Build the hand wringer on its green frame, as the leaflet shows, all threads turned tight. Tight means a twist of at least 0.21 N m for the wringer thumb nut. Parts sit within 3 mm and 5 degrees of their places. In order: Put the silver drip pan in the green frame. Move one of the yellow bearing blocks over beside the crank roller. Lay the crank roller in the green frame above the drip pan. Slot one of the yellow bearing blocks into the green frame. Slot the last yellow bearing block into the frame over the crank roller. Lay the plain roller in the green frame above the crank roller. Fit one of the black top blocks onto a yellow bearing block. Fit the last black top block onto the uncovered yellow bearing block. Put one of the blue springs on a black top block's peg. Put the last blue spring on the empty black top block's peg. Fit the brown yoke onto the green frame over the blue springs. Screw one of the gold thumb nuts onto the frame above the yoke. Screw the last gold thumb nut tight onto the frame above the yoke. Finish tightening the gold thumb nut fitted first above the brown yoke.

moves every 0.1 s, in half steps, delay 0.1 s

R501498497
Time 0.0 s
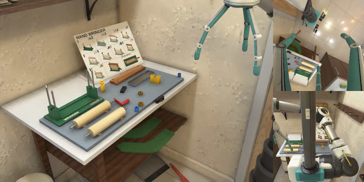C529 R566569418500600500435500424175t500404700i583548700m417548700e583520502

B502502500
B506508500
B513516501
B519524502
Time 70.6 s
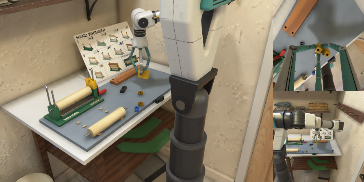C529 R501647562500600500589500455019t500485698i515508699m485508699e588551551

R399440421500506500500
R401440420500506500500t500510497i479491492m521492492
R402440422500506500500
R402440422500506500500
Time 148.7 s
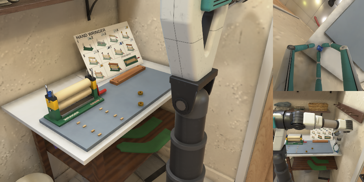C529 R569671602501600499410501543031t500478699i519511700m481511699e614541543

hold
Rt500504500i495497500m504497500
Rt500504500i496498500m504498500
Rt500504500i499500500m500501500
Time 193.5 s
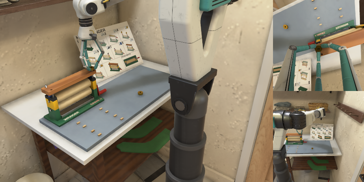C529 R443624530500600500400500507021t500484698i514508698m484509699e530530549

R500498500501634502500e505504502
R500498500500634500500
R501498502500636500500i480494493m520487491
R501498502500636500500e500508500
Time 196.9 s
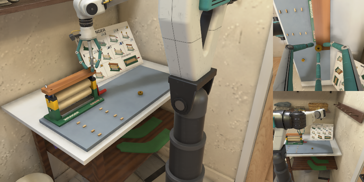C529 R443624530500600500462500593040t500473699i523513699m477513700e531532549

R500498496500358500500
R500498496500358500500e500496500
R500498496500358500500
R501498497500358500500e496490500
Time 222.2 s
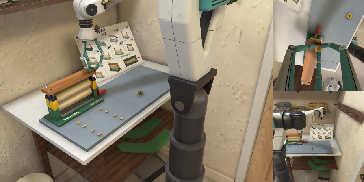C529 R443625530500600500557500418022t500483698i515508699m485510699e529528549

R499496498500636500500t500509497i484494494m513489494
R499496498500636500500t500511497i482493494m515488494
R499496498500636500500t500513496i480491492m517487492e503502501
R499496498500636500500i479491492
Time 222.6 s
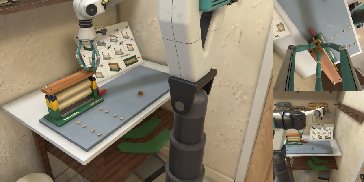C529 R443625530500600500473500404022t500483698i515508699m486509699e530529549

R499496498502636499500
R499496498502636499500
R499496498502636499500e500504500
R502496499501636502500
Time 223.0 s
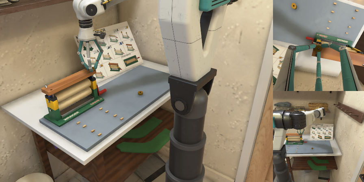C529 R443625530500600500418500443021t500483698i515509699m486509699e530530549

R502496499501634502500
R502496499500634500500e503502501
R502496499500636500500
R501496497500636500500
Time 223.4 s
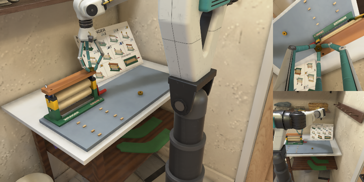C529 R442625530500600500403500526021t500483698i515509699m486509698e530531549

R501496497500636500500
R501496497500636500500e500504500
R501496497500636500500
R501496497500636500500i481490492m516486493
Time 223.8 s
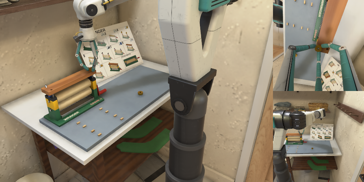C529 R442625530500600500442500581021t500483698i515509699m486509698e531532549

R501496497500636500500
R501496497500636500500e504508500
R501494497500628500500
R500494496502592499500
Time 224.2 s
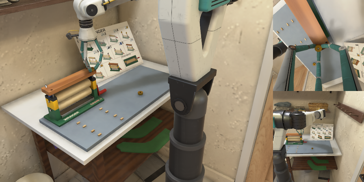C529 R442625530500600500526500597021t500483698i514509698m486509698e531533549

hold
R500494496500520500500
R500494496500506500500
hold
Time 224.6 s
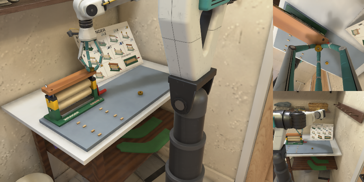C529 R443625530500600500561500579021t500483698i514509698m486509699e531534549

hold
Rt500507498i491495497m508493497
Rt500499500i499500500m500500501
Ri501500500m499500500
Rt500499500i501501500m499500500
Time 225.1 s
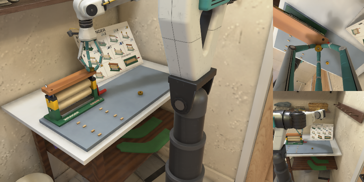C529 R443625530500600500562500578023t500482698i515509699m485510699e531534549

R501498497t500498500i502501500m499500499
Rt500497500m498501500
Rt500495500i505502500m494503500
Rt500495500i505502500
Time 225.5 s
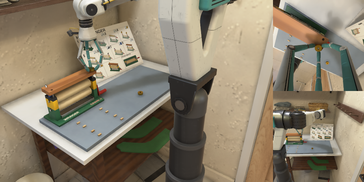C529 R442625530500600500562500578029t500478699i517511699m483511699e531534549

Rt500497501
Rt500498501i502501500
R500498496500476500500m499500500
R500498496500436500500
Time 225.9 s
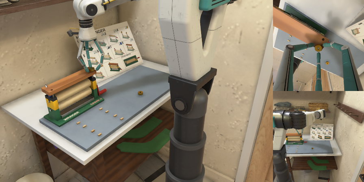C529 R443625530500600500562500579039t500474699i522513699m478513699e531534549

R500498496500398500500e503492501
R501498497500378500500i501500500
R501496497500370500500
R499496498500366500500e496492500
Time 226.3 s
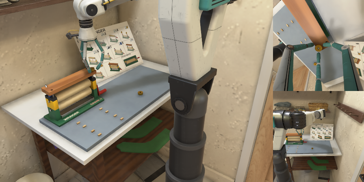C529 R443625530500600500511500599040t500474700i523513699m477513699e531533549

R499496498500366500500
R499498496500366500500
R500498496500366500500e500496500
R500498496500366500500
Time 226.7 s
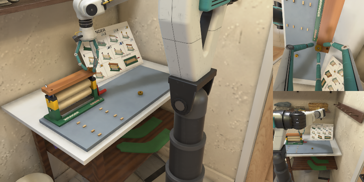C529 R442625530500600500438500578040t500474700i523513699m477513699e530532549

R501498497500366500500e503490501
R501498497500366500500
R501496497500366500500
R501496497500366500500e500496500
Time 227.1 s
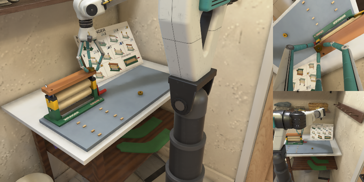C529 R443625530500600500401500513040t500474700i523513699m477513699e530531549

R501498497500366500500
R499498498500366500500e500492500
R500498496500366500500
R499496496500366500500
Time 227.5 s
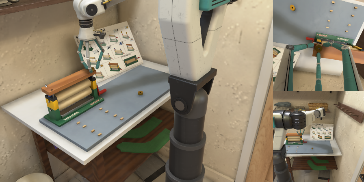C529 R443625530500600500420500440040t500474700i523513699m477513699e530530549

R500496496500388500500e500496500
R500498496501430502500
R500498496
hold
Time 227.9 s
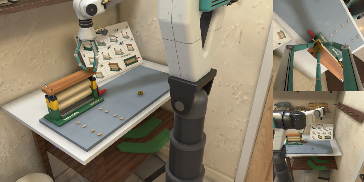C529 R443625530500600500466500406040t500474700i523513699m477513699e530529549

hold
hold
R501480497
R504464499502498499500
R511456500502494499500
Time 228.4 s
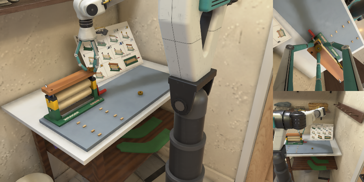C529 R443625530500600500468500405040t500474700i523513699m477513699e530529549

R520460501500488500500
R536472503500480500500
R550484508500474500500
R566498511499464498500
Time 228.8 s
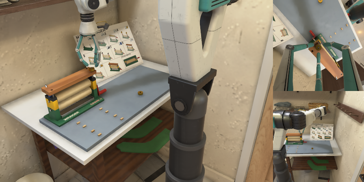C529 R445618531500600500474500403040t500474700i523513699m477513699e534526550

R578510513499458498500e573496521
R585528515500454500500
R587546514500454500500
R589564513500454500500
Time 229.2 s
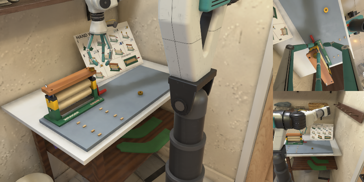C529 R457619534500600500496500400040t500474700i523513699m477513699e545525554

R587572514500452500500
R587576514500452500500
R587578514500452500500
R587578514502454499500
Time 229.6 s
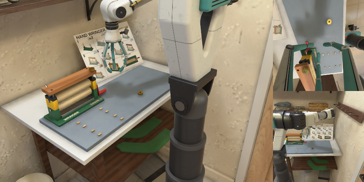C529 R472631536500600500524500403040t500474700i523513699m477513699e557530556

R589578513502454499500e566520500
R587578514500454500500e568522498
R587576514500454500500e565516496
R582572513500456500500e558518495
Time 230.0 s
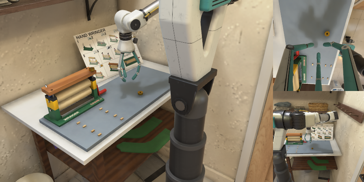C529 R487645539500600500549500413040t500474700i523513699m477513699e569534556

R571566511500462500500e549518494
R552556508500472500500
R532546505502482499500
R515530501
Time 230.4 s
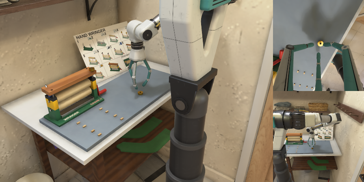C529 R499656542500600499567500426040t500474700i523513699m477513699e577537555

hold
hold
hold
R501498497
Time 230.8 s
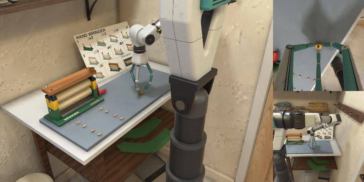C529 R501661542500600500570500429040t500474700i523513699m477513699e577539555

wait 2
R500502496500496500500
R500506494498492501500
R500512494498490501500
R499516496500492500500
R499520496
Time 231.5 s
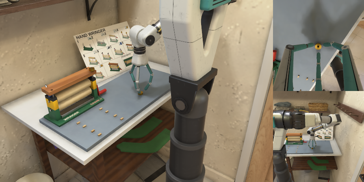C529 R501662542500600499573500431040t500474700i523513699m477513699e577539555

R499522496
R500516496
R501508497
hold
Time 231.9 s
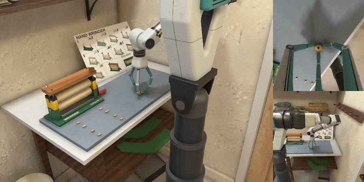C529 R501665542500600500574500433040t500474700i523513699m477513699e575541555

hold
Rt500503500i498499500m502499500
Rt500508500i493496500m507496500
Rt500512500i490494500m510494500
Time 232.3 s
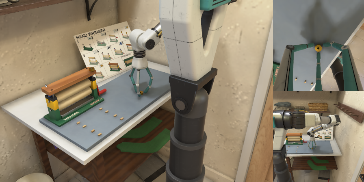C529 R501666542500600500574500433037t500476700i522513699m478513699e575541555

Rt500506500i490494500m509494500
Rt500499500i496498500m499500500
Rt500506497i494497497m507495497
Rt500514495i488493494m515492494
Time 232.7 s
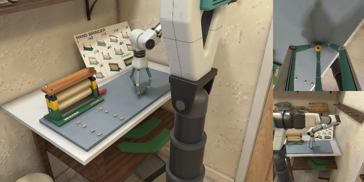C529 R501666542500600500574500433025t500481700i515508700m483509700e575541555

Rt500514496i488493495m516491494
Ri488492495
hold
Rt500511497i488491496
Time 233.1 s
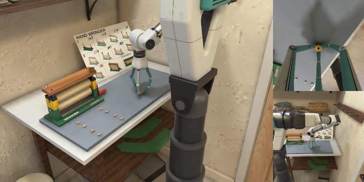C529 R501666542500600500574500433022t500483699i514509699m485510699e575541555

hold
hold
R499482496500498500500
R493466494
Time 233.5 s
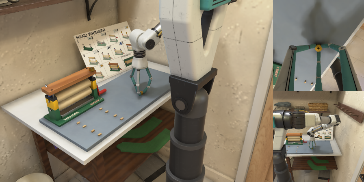C529 R501666542500600500574500433022t500483699i514509699m485510699e575541555

R478450487500496500500
R463442476500494500500
R437434464500492500500
R418428454500488500500i488491495m513489495e440476506
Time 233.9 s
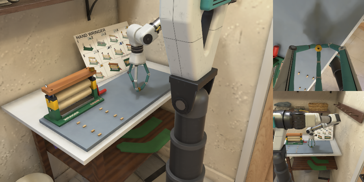C529 R498659540500600500575500434022t500483699i514509699m485510699e575539555

R405422447500486500500e422472504
R399420443500486500500e413466501
R396420441500486500500
R396420441500484500500
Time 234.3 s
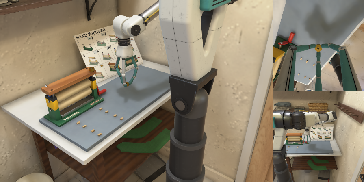C529 R481646531500600500580500441022t500483699i514509699m484509699e562535556

R394418442500484500500
R396420441500484500500
R393424440500484500500
R391428439500484500500
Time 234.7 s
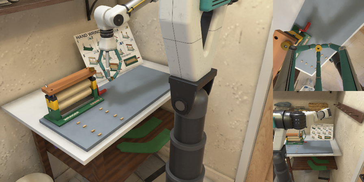C529 R465634523500600500585500447022t500483699i514509699m484509699e546530554

R388434436500484500500e396472463
R385442435500484500500i489490495e393474455
R382450434501484502500e393482449
R380458433501484502500e391490439
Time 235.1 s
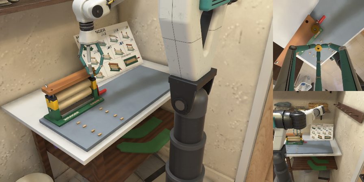C529 R447624514500600500590500455022t500483699i514508699m484509699e527525548

R380462433501482502500e393496434
R380464433500482500500e393494423
R377466431501482502500
R380468433501482502500
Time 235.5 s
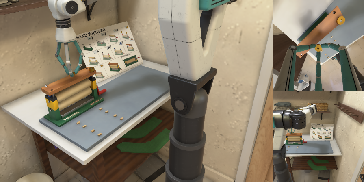C529 R426617503500600500594500465022t500483699i514508699m485509699e509523537

R390470437501484502500
R406478446501486502500
R433488459501490502500
R458500473
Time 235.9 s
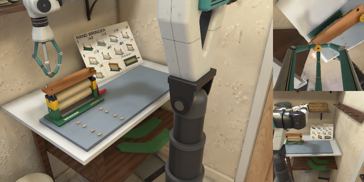C529 R405612492500600500597500475022t500483699i514508699m485509699e493524521

R480502486
R492502495
hold
hold
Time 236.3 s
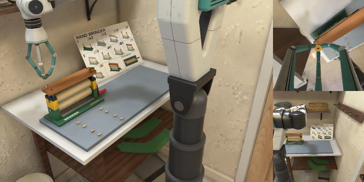C529 R401613490500600500597500476022t500483699i514508699m485509699e489525516

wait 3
R494508502
R488518507
R488530507e487514482
R493536503e487516483
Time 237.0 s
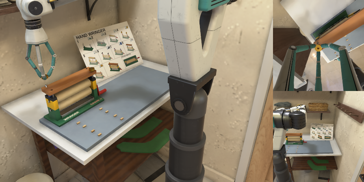C529 R400614490500600500597500476022t500483699i514508699m485509699e488526515

R497534499e491516488
R500530496e492522490
R501524497
R501520497
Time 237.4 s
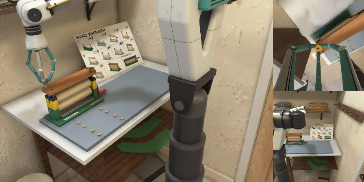C529 R399620491500600500597500476022t500483699i514508699m485509699e487529514

R501514497
hold
hold
Rt500513496i488490495m514489494
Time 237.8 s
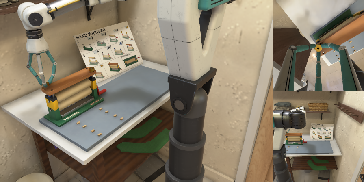C529 R399623491499600500597500476022t500483699i515508699m485509699e487531513

Ri489490496m513489495
Ri488490495m514489494
R501500497500506500500t500516495i485488494m517487493
R499500498500520500500t500517494i483486492m519485492
R499500498502524499500t500513496i489491496m512489495
Ri487490495m514488494
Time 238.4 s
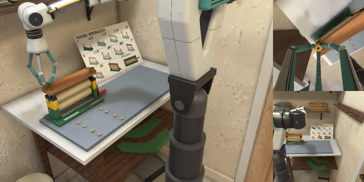C529 R399623491499600500596500470021t500483699i515507699m485509699e487531513

Rt500516495i484489493m516486493
R501500497500504500500t500517494i482487492m518485492
hold
hold
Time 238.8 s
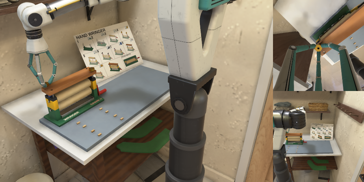C529 R399623491500600500594500465021t500483699i515507699m485509699e487531513

R499500498500546500500m517484492
R499498498500592500500e496498495
R499498498500626500500
R501498497500638500500e497498497
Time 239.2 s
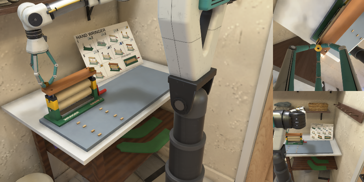C529 R399623491500600500579500438021t500483699i515507699m485509699e487531513

R501498497500642500500
R501498497500644500500t500514496i485490494m515487493e493496494
R501498497500644500500t500512497i489492496m512489495
R501498497500644500500e496496495
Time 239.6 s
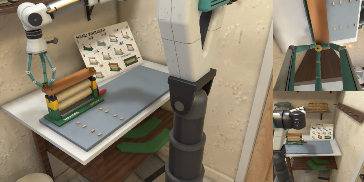C529 R399623491500600500509500400021t500483699i515508699m485509699e487530513

R502500499500644500500t500514496i488491495m513488494
R502500499500644500500t500513496i489492496m512488495e496498495
R501498497500644500500t500514496i486491495m514487494
R501498497500644500500t500515495i483489493m516486493e495490493
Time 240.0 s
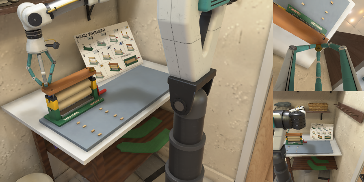C529 R399623491500600500433500426022t500483699i515508699m485509699e487529513

R501498497500644500500t500517495i481487492m518484492
R501498497500644500500
R503498497500644500500t500514495i484490493m515487493e496496495
R501498497500644500500t500511497i486492495m513494496
